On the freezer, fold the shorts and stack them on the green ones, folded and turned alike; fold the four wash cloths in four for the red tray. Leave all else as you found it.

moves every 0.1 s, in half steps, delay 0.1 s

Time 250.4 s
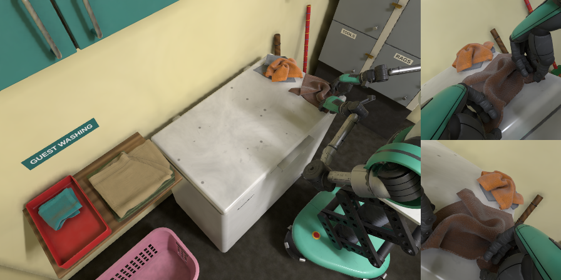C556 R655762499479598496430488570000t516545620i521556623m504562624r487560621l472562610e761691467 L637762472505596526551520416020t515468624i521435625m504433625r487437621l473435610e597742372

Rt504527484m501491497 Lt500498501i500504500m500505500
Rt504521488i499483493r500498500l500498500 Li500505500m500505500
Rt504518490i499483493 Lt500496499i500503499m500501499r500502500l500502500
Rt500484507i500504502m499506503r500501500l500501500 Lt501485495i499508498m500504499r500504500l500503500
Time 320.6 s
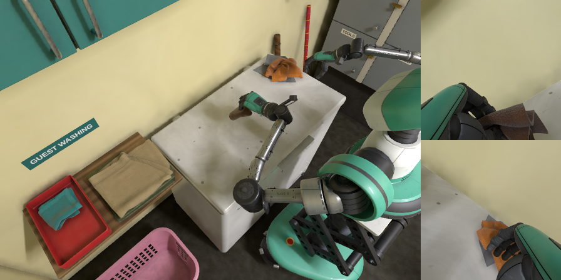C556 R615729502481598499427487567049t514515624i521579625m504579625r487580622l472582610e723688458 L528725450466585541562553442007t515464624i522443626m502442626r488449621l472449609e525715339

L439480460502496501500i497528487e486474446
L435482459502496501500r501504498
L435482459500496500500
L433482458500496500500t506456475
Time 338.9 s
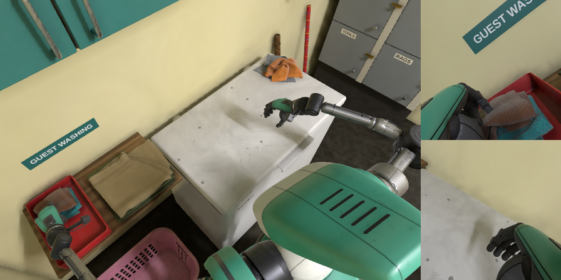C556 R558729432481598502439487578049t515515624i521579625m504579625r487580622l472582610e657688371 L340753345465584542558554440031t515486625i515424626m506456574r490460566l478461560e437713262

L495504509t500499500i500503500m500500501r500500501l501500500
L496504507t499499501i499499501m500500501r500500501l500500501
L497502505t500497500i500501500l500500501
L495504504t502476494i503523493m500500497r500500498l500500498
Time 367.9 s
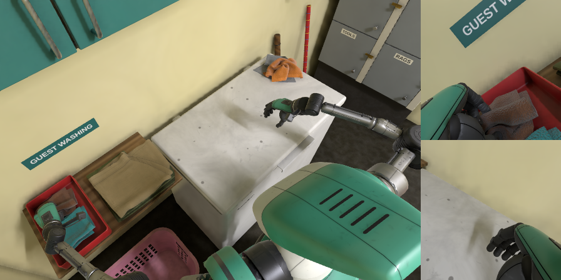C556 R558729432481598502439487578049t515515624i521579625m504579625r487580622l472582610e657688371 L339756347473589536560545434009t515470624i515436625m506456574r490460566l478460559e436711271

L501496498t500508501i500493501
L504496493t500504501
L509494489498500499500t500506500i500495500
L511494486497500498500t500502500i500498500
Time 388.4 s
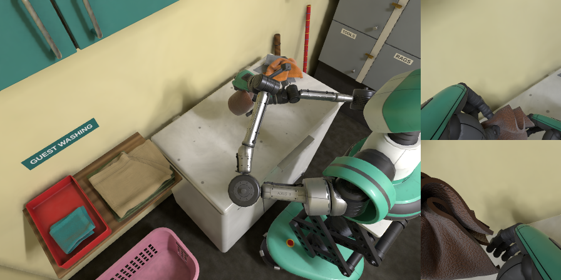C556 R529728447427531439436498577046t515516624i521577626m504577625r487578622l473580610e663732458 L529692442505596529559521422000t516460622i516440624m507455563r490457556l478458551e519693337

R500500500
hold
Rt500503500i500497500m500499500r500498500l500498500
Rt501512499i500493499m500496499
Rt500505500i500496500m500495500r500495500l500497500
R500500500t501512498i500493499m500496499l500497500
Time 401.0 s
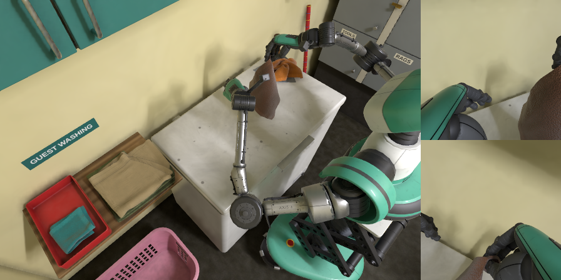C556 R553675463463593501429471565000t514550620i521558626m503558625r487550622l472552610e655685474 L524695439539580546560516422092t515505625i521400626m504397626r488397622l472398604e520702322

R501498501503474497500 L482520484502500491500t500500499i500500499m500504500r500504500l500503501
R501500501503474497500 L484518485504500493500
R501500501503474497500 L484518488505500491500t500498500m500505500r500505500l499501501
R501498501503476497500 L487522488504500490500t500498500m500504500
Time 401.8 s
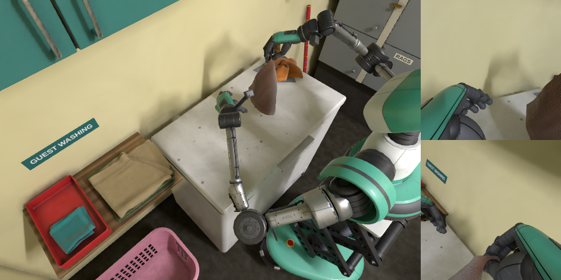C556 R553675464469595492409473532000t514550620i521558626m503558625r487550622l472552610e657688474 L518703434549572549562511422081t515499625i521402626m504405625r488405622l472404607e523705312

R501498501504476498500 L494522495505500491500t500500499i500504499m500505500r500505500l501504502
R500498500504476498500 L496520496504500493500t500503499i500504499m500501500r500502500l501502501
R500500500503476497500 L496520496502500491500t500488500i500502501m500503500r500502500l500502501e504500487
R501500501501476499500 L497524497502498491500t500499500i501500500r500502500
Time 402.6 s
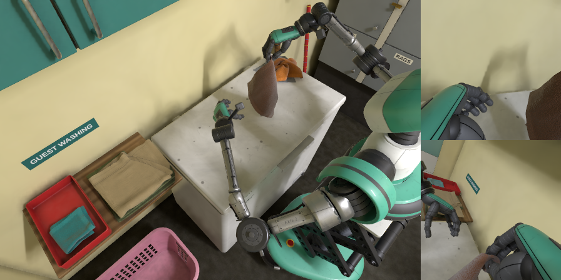C556 R554675464473595487404473497000t514550620i521558626m503557625r487550622l472552610e654689473 L517713433557562553563508423066t515493625i521411625m504413625r488412622l472410609e525708308

R501498501504474501500 L500522500504500493500t500499500i500502500m500503500r500503500l500503500
R501498501504476501500 L500524500504500493500i500507499
R501498501504476498500 L501524501504500493500t500490499i499500500m500503500
R503498500504474498500 L500524503502500491500t501475496i500507500m500506499r500501500l500501500
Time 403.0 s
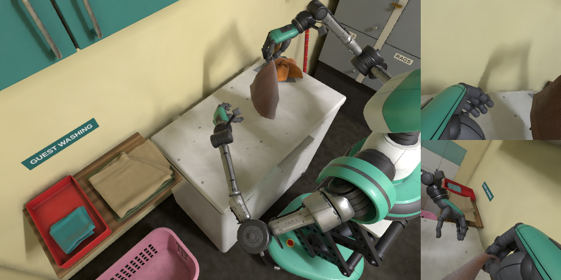C556 R554675464476596486406473479000t515550620i521558626m503557625r487550622l472552610e651688472 L517718433560558555564507423061t515490625i521414626m504416625r488415622l472413609e526711307

R500500500504474501500 L500524503502500491500t500499500i500503500m500502500r500503500l500502500
R500500500504474501500 L500524503504498493500
R501498501504474501500 L503524503504498493500i500501499
R501498501504474501500 L503524503504500493500i500502500l500501500
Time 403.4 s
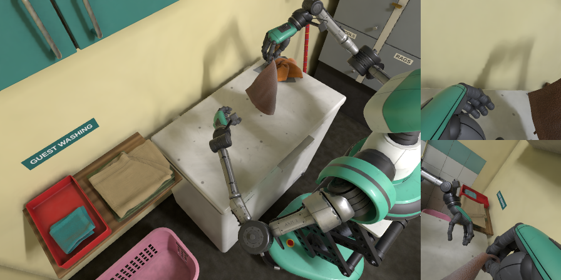C556 R554675465479596484412474460000t515550620i521558626m503557625r487550622l472552610e647687471 L517723434563553557564505424052t515485625i521417626m504418625r488418622l472415609e527714307

R501498501506474500500 L502524504505500494500t500500499i500502500m500502500r500502500l500503500
R500500500506474500500 L503524506504500496500t500497500m500501500
R501500499504476501500 L503522506503500494500t501487499i500506500m500503500
R503498500504486501500 L502514504501498496500t500497500i500502500m500501500
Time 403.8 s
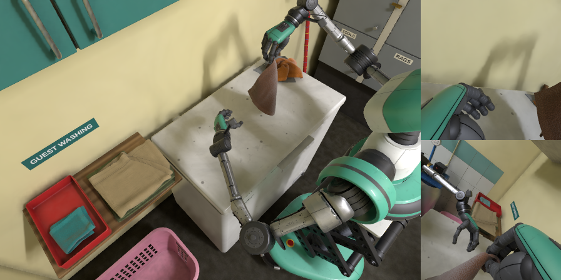C556 R554675465481597484422476443000t515550620i521559626m503557625r487550622l472552610e643685469 L518728435566548558564505424051t515485624i521419626m504419625r488419622l472418609e529717308

Lt500503500
R501500499500498500500 L503500500500500500500
hold
R500500500
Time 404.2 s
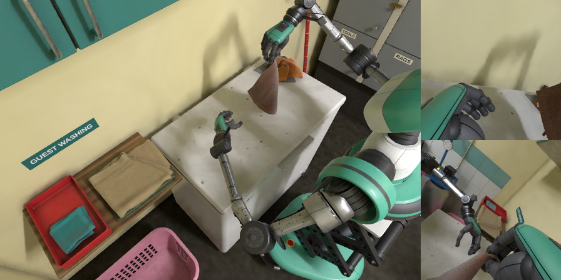C556 R555675465481597485424476439000t515550620i521559626m503557625r487550622l472552610e642685469 L518729435566547559565504424049t515485624i521421626m504421625r488420622l472418609e529718308

hold
R500498500
hold
hold
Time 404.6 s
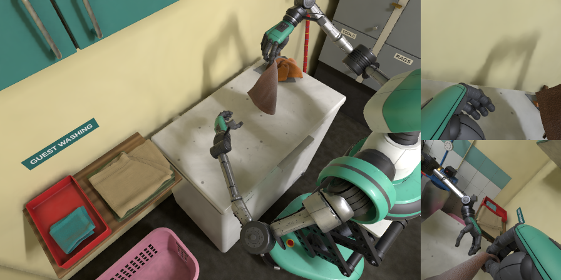C556 R554675465481597485424476439000t515550620i521559626m503557625r487550622l472552610e642685469 L518729435566547559565504424050t515485624i521421626m504421625r488420622l472418609e529718308

hold
hold
hold
hold
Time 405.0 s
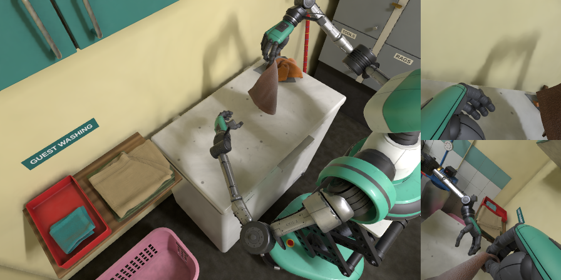C556 R554675465481597485424476439000t515550620i521559626m503557625r487550622l472552610e642685469 L518729435566547559565504424050t515485624i521421626m504421625r488420622l472418609e529718308

hold
hold
hold
hold
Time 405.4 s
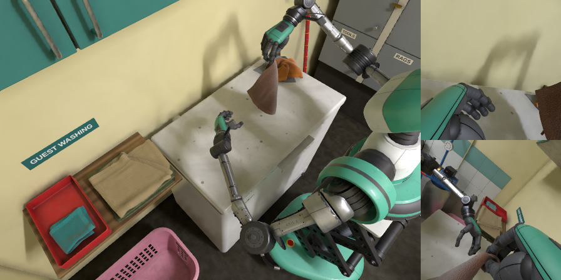C556 R554675465481597485424476439000t515550620i521559626m503557625r487550622l472552610e642685469 L518729435566547559565504424050t515485624i521421626m504421625r488420622l472418609e529718308

hold
hold
hold
hold
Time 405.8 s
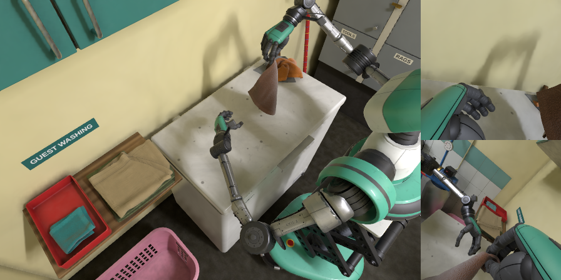C556 R554675465481597485424476439000t515550620i521559626m503557625r487550622l472552610e642685469 L518729435566547559565504424050t515485624i521421626m504421625r488420622l472418609e529718308

hold
hold
hold
hold
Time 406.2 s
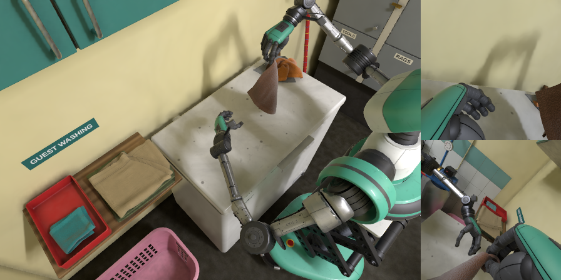C556 R554675465481597485424476439000t515550620i521559626m503557625r487550622l472552610e642685469 L518729435566547559565504424050t515485624i521421626m504421625r488420622l472418609e529718308

hold
hold
hold
hold
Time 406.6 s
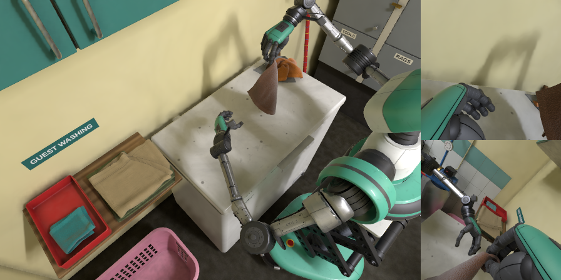C556 R554675465481597485424476439000t515550620i521559626m503557625r487550622l472552610e642685469 L518729435566547559565504424050t515485624i521421626m504421625r488420622l472418609e529718308

hold
hold
hold
hold
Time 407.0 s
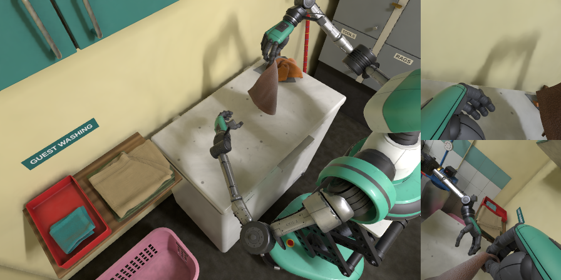C556 R554675465481597485424476439000t515550620i521559626m503557625r487550622l472552610e642685469 L518729435566547559565504424050t515485624i521421626m504421625r488420622l472418609e529718308

hold
hold
R503500497500492500500 L506492503500508500500
R507500495500482500500 L512484505500516500500r500501500
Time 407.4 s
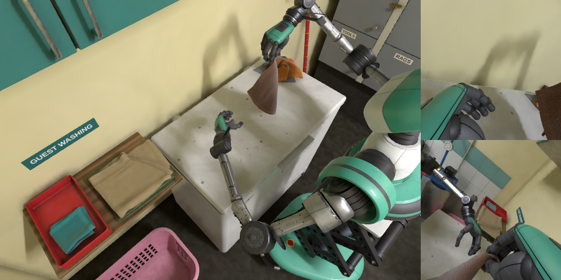C556 R555675465482597484426476437000t515550620i521559626m503557625r487550622l472552610e642685469 L519729435567547557563504423050t515485624i521421626m504421625r488420622l472418609e529718309

R507498495500478500500e488486495 L515478508500518500500
R505498494500478500500 L515478508500518500500
R507498493500478500500 L515480508500518500500
R507498493500478500500 L513480506500518500500t500499500i500501500
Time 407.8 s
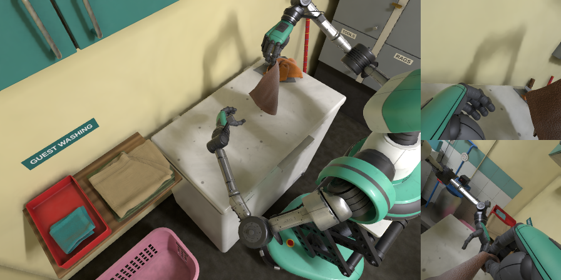C556 R556675463484597482437476426000t515550620i521559626m503557625r487550622l472552610e639682467 L522724437574547548552504415050t515485624i521421626m504421625r488420622l472418609e528719315

R507498495500478500500 L515480508500518500500m500501500
R507498495499478499500 L516480509500518500500
R508500494499478499500 L515480508500518500500
R507500493500478500500 L515480508500518500500r500501500l500501500
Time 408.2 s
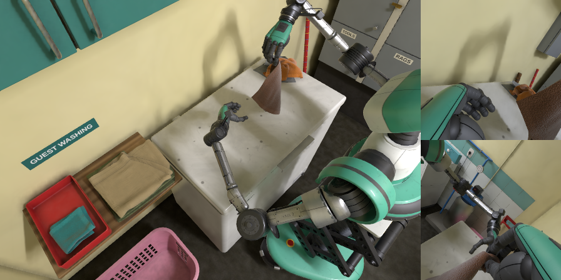C556 R558675462488597479450475417000t515550620i521559626m503557625r487550622l472552610e635680465 L525720438580547537540504408048t515485624i521422626m504421625r488420622l472418609e527719321

R507498493501478499500e487476488 L515480508500518500500
R507498493501476499500e488470486 L515480508500518500500
R505498494500476500500e489472485 L515480508500520500500
R505500494500478500500e487476485 L515482508500518500500i500501500
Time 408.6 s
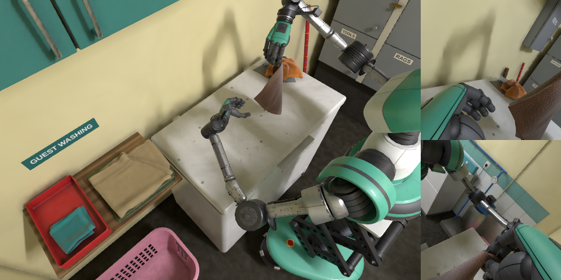C556 R559675461491597477465476410000t515550620i521559626m503557625r487550622l472552610e632674462 L529716439585547525527504404048t515485624i521422626m504421625r488421622l472419609e526718329

R507500495500478500500e489476485 L515480508500518500500m500501500
R507498493500478500500e488472484 L516478506500518500500
R507500493499480499500e491464483 L516482506500518500500
R505498491500480497500e493454480 L515482508500516500500t500499500r500501500l500501500
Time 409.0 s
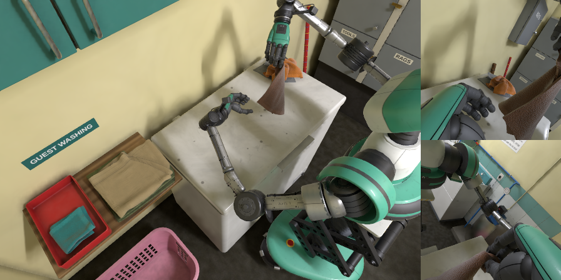C556 R560675459495597476479476405000t515550620i521559626m503557625r487550622l472552610e630668459 L532712440587546514514504401047t515485624i521422626m504422625r488421622l472419609e526717336

R505500494500482500500e493450478 L513484506500514500500e502490518
R504498496500486500500e496454478 L510486504500512500500e497488521
R506500500500492500500e498470482 L510492504499510501500
R504496498500494500500e501480487 L506486505501508501500
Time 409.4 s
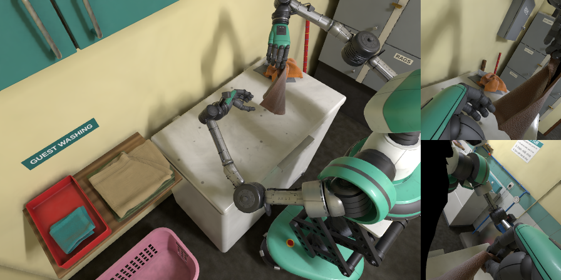C556 R561675458497597476488476404000t515550620i521559626m503557625r487550622l472552610e629661456 L534710441588546506505503400047t515484624i521423626m504422625r488422622l472420609e526715340

L506494503500506500500
hold
R500500500500500500500
hold
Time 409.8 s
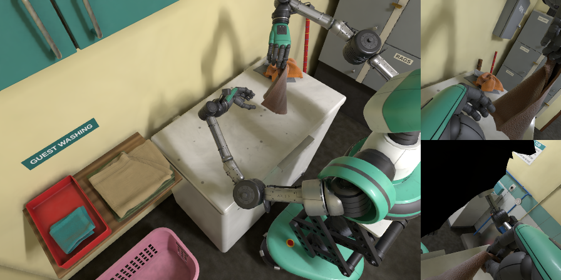C556 R562675458498597476490476403000t515550620i521559626m503557625r487550622l472552610e628658454 L535709441588547503502503400047t515484624i521423626m504422625r488422622l472420609e526713343

hold
hold
hold
R501500499
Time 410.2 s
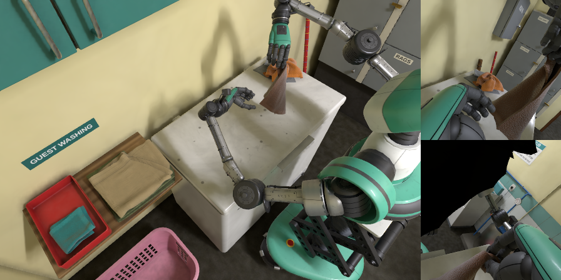C556 R562675458498597476490476403000t515550620i521559626m503557625r487550622l472552610e628658454 L535709441588547503502503400047t515484624i521423626m504422625r488422622l472420609e526713343

hold
hold
hold
hold
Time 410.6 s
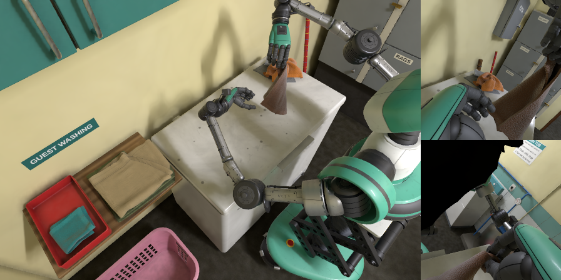C556 R562675458498597476490476403000t515550620i521559626m503557625r487550622l472552610e629658454 L535709441588547503502503400047t515484624i521423626m504422625r488422622l472420609e526713343

hold
hold
hold
hold
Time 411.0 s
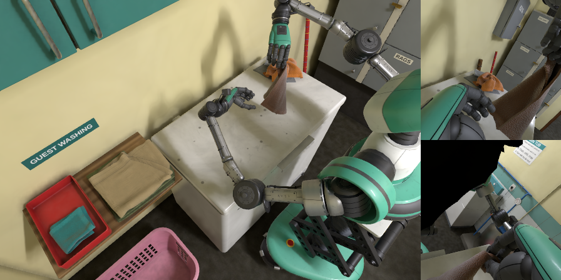C556 R562675458498597476490476403000t515550620i521559626m503557625r487550622l472552610e629658454 L535709441588547503502503400047t515484624i521423626m504422625r488422622l472420609e526713343

hold
hold
hold
hold
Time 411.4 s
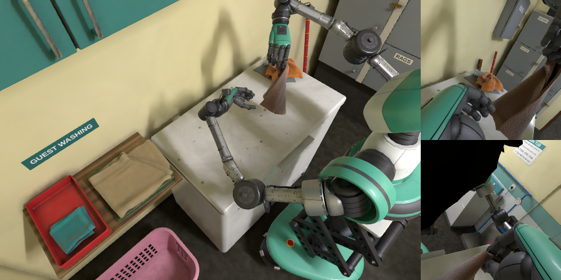C556 R562675458498597476490476403000t515550620i521559626m503557625r487550622l472552610e629658454 L535709441588547503502503400047t515484624i521423626m504422625r488422622l472420609e526713343

hold
hold
hold
hold
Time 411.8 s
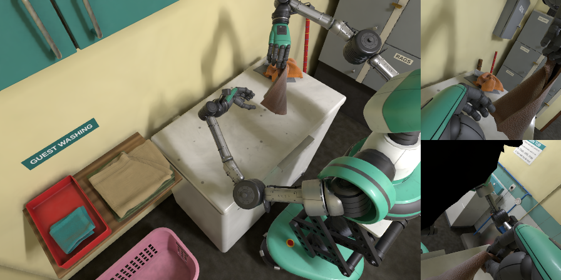C556 R562675458498597476490476403000t515550620i521559626m503557625r487550622l472552610e629658454 L535709441588547503502503400047t515484624i521423626m504422625r488422622l472420609e526713343

hold
hold
hold
hold
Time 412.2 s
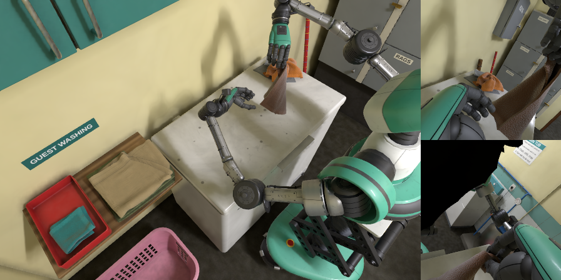C556 R562675458498597476490476403000t515550620i521559626m503557625r487550622l472552610e629658454 L535709441588547503502503400047t515484624i521423626m504422625r488422622l472420609e526713343

hold
hold
hold
hold
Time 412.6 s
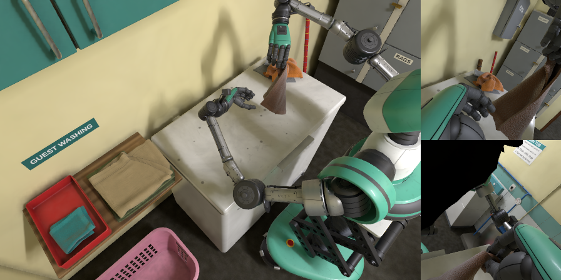C556 R562675458498597476490476403000t515550620i521559626m503557625r487550622l472552610e629658454 L535709441588547503502503400047t515484624i521423626m504422625r488422622l472420609e526713343

hold
L501500501
L510506507499506499500m500501500
L522510512499512499500
L526512516499512499500
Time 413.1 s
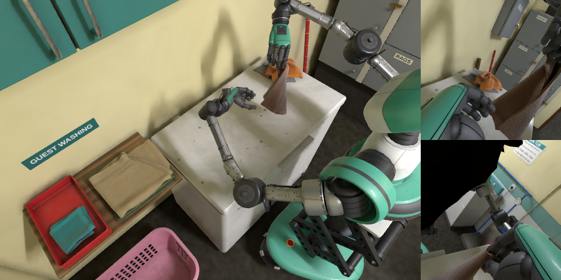C556 R562675458498597476490476403000t515550620i521559626m503557625r487550622l472552610e629658454 L537710443589546499498503400046t515484624i521423626m504423625r488422622l472420609e526714346

L526512513499512499500r499501500l500501500
L523512510499508499500t500495500i500503500m500501500
L522510509500506500500t500498500m500502500r500502500l500502500
L524512506t500493499i500504499
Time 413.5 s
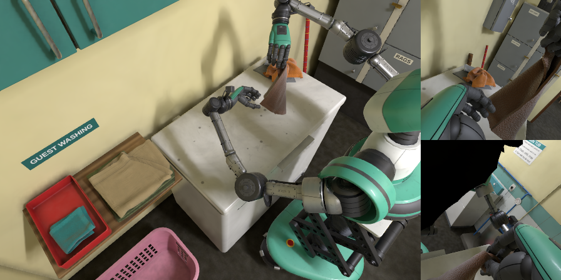C556 R562675458498597476490476403000t515550620i521559626m503557625r487550622l472552610e629658454 L542713445589545493491502400042t515481624i521425626m504424625r487423622l472421609e528714350

L524512503t501486497i500508498m500505499r500503500l500503500
L525512499t500498500i500502500m500501500l500502500
L525512496t500494499i500504500m500503499r500503500l500503500
L521510495t499506502i500498501m500500501
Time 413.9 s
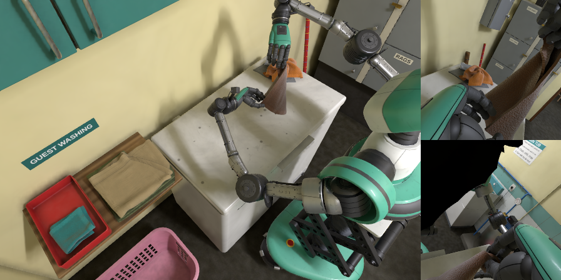C556 R562675458498597476490476403000t515550620i521559626m503557625r487550622l472552610e629658454 L548715445589546492490502400031t516474623i521429625m504427625r487426622l472424609e529717348

L514504497
L507502498
Lt500502500
hold
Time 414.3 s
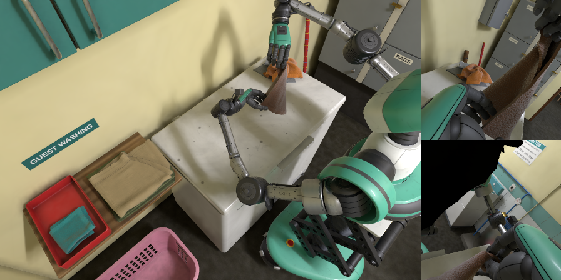C556 R562675458498597476490476403000t515550620i521559626m503557625r487550622l472552610e629658454 L549716445589546493491502400036t515478624i521428625m504427626r488427622l472425609e529718347

Lt500497499i500501500m500502499r500502500l500502500
Lt501489498i500504499m500503499
Lt500496500i500504500m500505500r500504500l500504500
Lt501489498i500506499m500504499
Lt500503501i500500501m500501500
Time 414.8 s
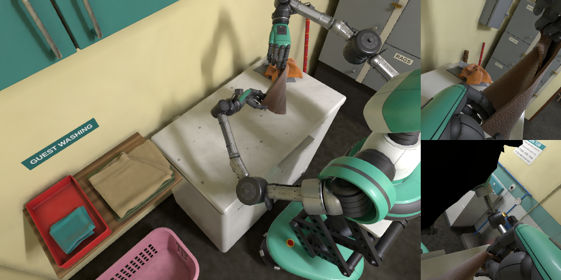C556 R562675458498597476490476403000t515550620i521559626m503557625r487550622l472552610e629658454 L549716445589545493491502400025t515472624i521432625m504431625r488430622l472428609e529718347

Lt500493498i500503499m500502499
Lt501485495i500508498m500505499r500502500l500502500
Lt500503501i500499500m500500501
Lt500495499i500504500m500502500r500502500
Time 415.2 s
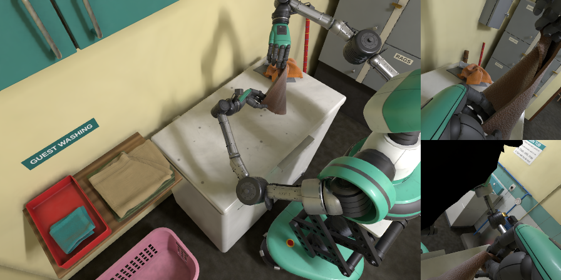C556 R562675458498597476490476403000t515550620i521559626m503557625r487550622l472552610e629658454 L549716445589545493491502400009t516461621i521438624m504435624r488432622l472431609e529718347

Lt499511504i500497502m500499501
Lt500496499i500503499m500502499r500505500l501505500
Lt499505502i500499501m500501501r500502500l501502500
Lt500499500i500501500m499500500r500504500l500504500
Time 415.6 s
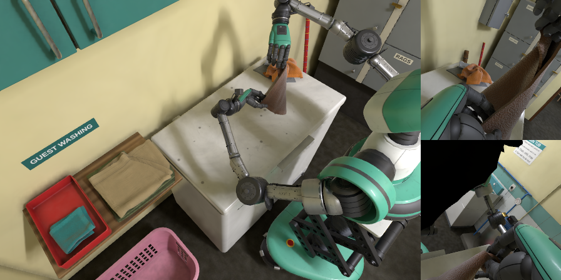C556 R562675458498597476490476403000t515550620i521559626m503557625r487550622l472552610e629658454 L549716445589545492491502400016t515467623i521437625m504435625r488435622l472432609e529718347

Lt501490497i500506499m500502499r500504500l500504500
Lt500501501i500501500m500502500r500502500l500502500
Lt500496499i500502499m500502500r500503500l500503500
Lt501486495i500508498m500505499
